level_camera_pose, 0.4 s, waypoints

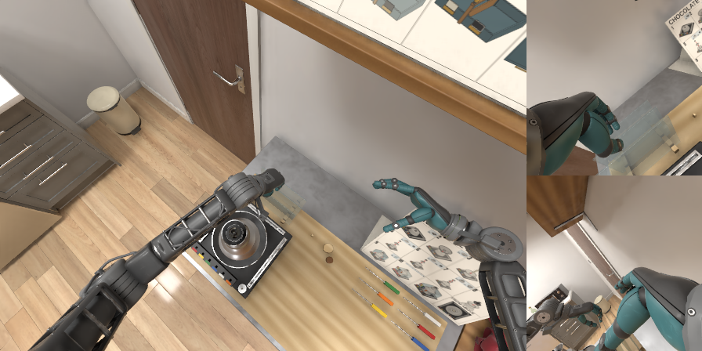R 308 560 141, -94 34 -1, -2 -1 100, 96, tips 15 -12 123, 21 106 124, 4 106 125, -13 107 122. L 32 732 237, 1 100 1, -72 2 -69, 17, tips 15 -31 124, 21 -63 125, 4 -63 125, -12 -64 122. Base. Head 0 68. Camera 984, 0 93 37, 100 0 0
R577640285406534499498499600096t500500500i500500500m500500500r500500500 L508683309501600501428502431017t500500500i500500500m500500500r500500500 B500500500 E500500

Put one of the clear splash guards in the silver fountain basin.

L509702308500600500428501431017t500499500 E499500
